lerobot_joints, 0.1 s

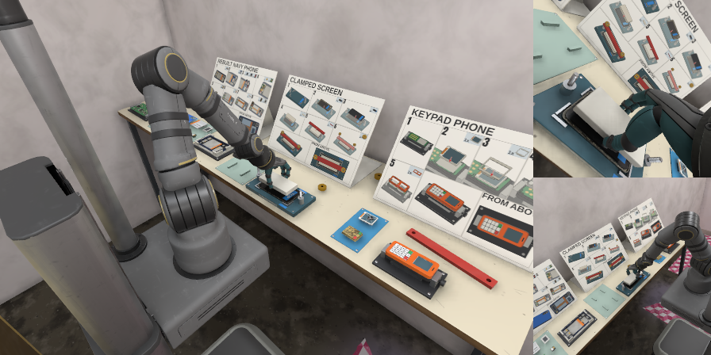R joints -69 24 -48 137 -1 -8 31, 419 116 56, 0 0 -100, 100 -1 0, 48, tips 13 9 105, 19 70 105, 6 70 105. Torso joints 566. Base. Camera -142 -497 680, 52 62 -59, 72 -69 -9
{"j1.pos": -69.5, "j2.pos": 24.3, "j3.pos": -48.0, "j4.pos": 137.5, "j5.pos": -0.5, "j6.pos": -7.5, "j7.pos": 30.6, "grip.pos": 59, "thumb_x.pos": 13.0, "thumb_y.pos": 9.5, "thumb_z.pos": 104.6, "index_x.pos": 19.5, "index_y.pos": 69.6, "index_z.pos": 105.3, "middle_x.pos": 5.7, "middle_y.pos": 69.7, "middle_z.pos": 105.0, "t1.pos": 566.2, "forward.pos": 0.0, "left.pos": 0.0, "turn_left.pos": 0.0}

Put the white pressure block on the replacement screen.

{"j1.pos": -64.9, "j2.pos": 25.3, "j3.pos": -43.9, "j4.pos": 137.0, "j5.pos": -1.9, "j6.pos": -9.2, "j7.pos": 31.4, "grip.pos": 41, "thumb_x.pos": 15.9, "thumb_y.pos": 46.3, "thumb_z.pos": 93.5, "index_x.pos": 17.9, "index_y.pos": 48.9, "index_z.pos": 101.4, "middle_x.pos": 5.1, "middle_y.pos": 51.0, "middle_z.pos": 100.1, "t1.pos": 566.2, "forward.pos": 0.0, "left.pos": -0.2, "turn_left.pos": 0.0}
